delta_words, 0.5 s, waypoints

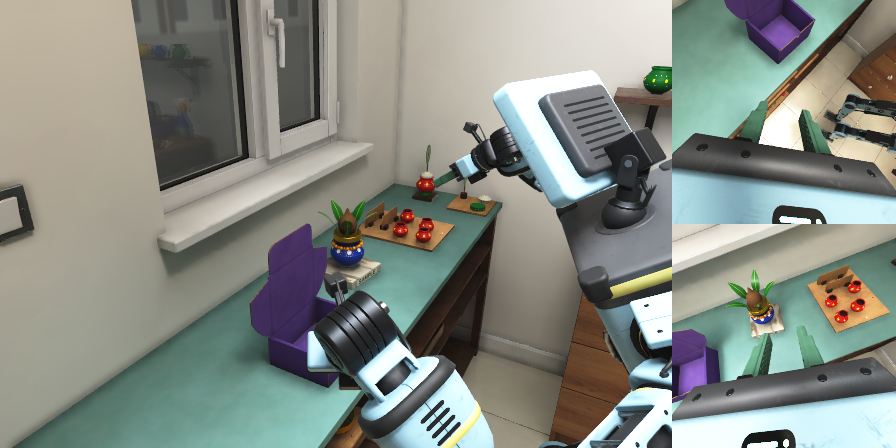R 282 424 1255, -59 60 54, 66 -3 75, 36. L 17 490 593, -2 76 65, 100 1 2, 44. Base. Camera 752, 0 40 92, 100 0 0

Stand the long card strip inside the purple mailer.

R right 75 down 83 away 146 tipnear 8 cw 32 tipright 4 close 8 L right 0
